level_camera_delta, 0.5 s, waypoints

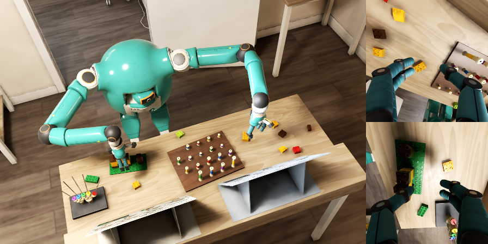R -376 1474 904, 0 100 0, 30 0 -96, 52, tips 0 -35 145, 12 34 147, -12 34 146. L 264 1454 1037, 0 100 0, -72 0 -70, 52, tips 0 35 146, 12 -34 147, -12 -34 147. Base. Camera 2362, -5 79 61, 100 6 0

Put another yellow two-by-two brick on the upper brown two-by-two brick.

R540567433500471501501t500500500i500501500m500500500 L500500500500500500501t500500500i500500500m500500500 B500500500
